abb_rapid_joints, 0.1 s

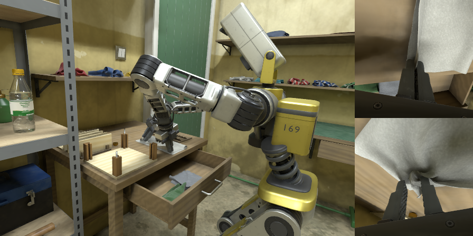R joints 77 7 -86 62 -121 59 172, 623 31 824, 49 22 -84, -83 41 -37, 22. L joints 113 28 -133 106 -65 38 52, 419 66 822, 1 -33 -94, -10 -94 33, 2. Torso joints 332. Base. Camera -130 791 1182, 57 -79 -22, -80 -59 6
T_ROB_R: MoveAbsJ [77.3,7.2,-85.7,62.3,-121.0,58.9,172.5], vmax, fine, tool0;
T_ROB_R: g_MoveTo 21.8;
T_ROB_L: MoveAbsJ [113.0,27.8,-132.8,106.3,-64.6,37.7,52.3], vmax, fine, tool0;
T_ROB_L: g_MoveTo 1.9;
Set_torso [332.1];
Set_base [0.0,0.0,0.0];

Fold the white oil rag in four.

T_ROB_R: MoveAbsJ [77.3,7.3,-85.9,62.6,-121.8,58.5,172.9], vmax, fine, tool0;
T_ROB_R: g_MoveTo 22.0;
T_ROB_L: MoveAbsJ [113.0,27.7,-132.8,106.2,-64.6,37.8,52.4], vmax, fine, tool0;
T_ROB_L: g_MoveTo 0.0;
Set_base [-0.2,0.0,0.0];
